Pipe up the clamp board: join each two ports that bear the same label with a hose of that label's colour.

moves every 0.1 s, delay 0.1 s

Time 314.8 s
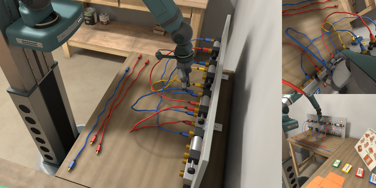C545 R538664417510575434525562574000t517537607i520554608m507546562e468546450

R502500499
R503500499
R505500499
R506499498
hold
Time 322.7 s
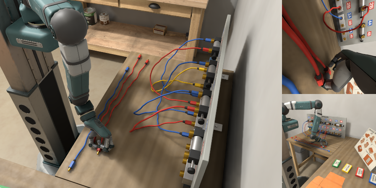C545 R454714384485584447591492460013t516527606i518566608m507544574e446585402

R511500498500498500500
R511498498500498500500
R510494500500498500500
R506486504500497501500
R502479509501496504500
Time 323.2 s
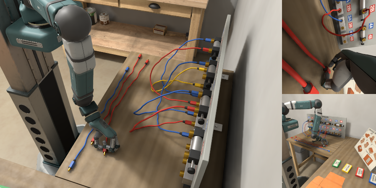C545 R460713383487584447593492464012t518528607i518566608m507544574e449583404

R500477512502495505500
R500480512502495505500
R500488508501497504500
hold
hold
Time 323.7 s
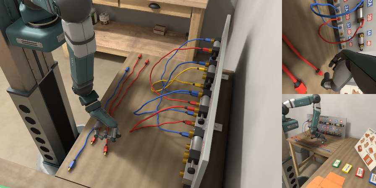C545 R460704389485584448596500471012t518528607i518566608m507544574e450571408

R500500500500500500500
R500500500
hold
hold
R499510500498498501500
R498519500496497501500
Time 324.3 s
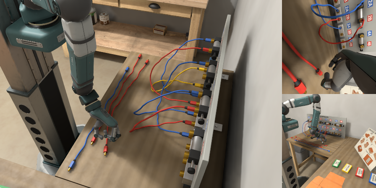C545 R460704389485584447596500472012t518528607i518566608m507544574e450571408

R498521500495497501500
R499519500496497501500
R499517501
R500514501
R500508500
